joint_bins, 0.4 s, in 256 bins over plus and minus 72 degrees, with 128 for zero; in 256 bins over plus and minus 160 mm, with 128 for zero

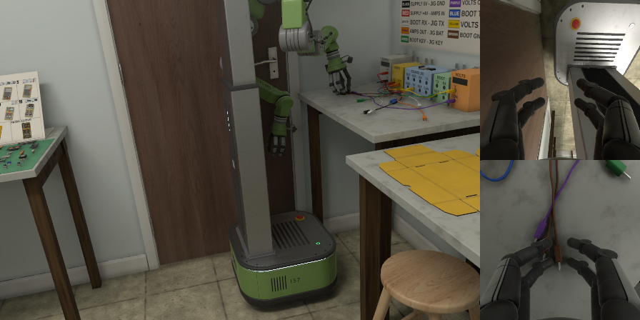R joints -55 -6 70 32 121 125 -27, 382 118 872, 16 -23 -96, -81 -58 1, 22, tips 19 -19 146, 18 19 146, -18 19 146, -18 -19 147. L joints -9 -38 -5 97 159 81 -105, 56 192 600, -25 0 -97, 0 -100 0, 50, tips 18 33 146, 18 -33 146, -18 -33 146, -18 33 146. Torso joints 747. Base. Camera -407 -1714 1305, 14 93 -35, 98 -19 -10

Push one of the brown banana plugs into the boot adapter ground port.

134 119 132 135 137 126 123 46 127 128 129 128 128 128 128 128 128 128 128 128 127 128 128 128 128 128 129 102 128 128 128 128 128 128 128 128 128 128 128 128 128 128 128 128
